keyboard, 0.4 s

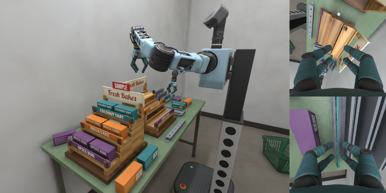R 298 461 1570, -12 99 8, -83 -15 54, 18, tips 19 -17 130, 19 17 130, -19 17 130, -19 -17 130. L -30 124 941, 5 97 24, -98 0 19, 28, tips 19 22 131, 19 -22 131, -19 -22 131, -19 22 131. Base. Camera 532, 0 31 95, 100 0 0

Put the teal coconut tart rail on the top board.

R> a1 f3 w1 x4 thumb 0 1 1 ring 0 1 0 L> x1
